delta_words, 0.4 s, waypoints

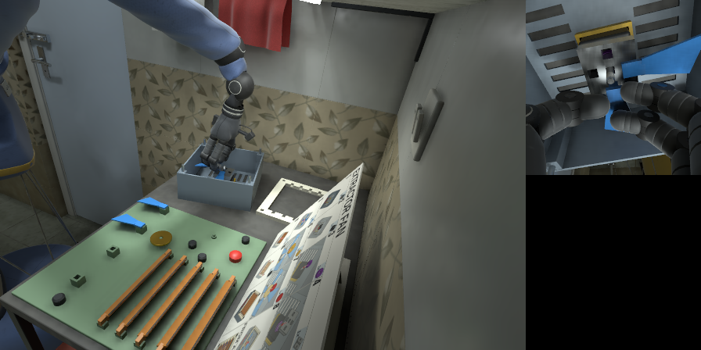R -99 448 812, -22 97 3, -41 -6 -91, 4, tips 0 -15 159, 15 16 161, -15 8 159. Base. Camera 521, 6 50 86, 99 -11 0

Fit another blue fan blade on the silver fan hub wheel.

R down 9 near 1 ccw 2 tipleft 2 close 4t500503499i500494497m500500500
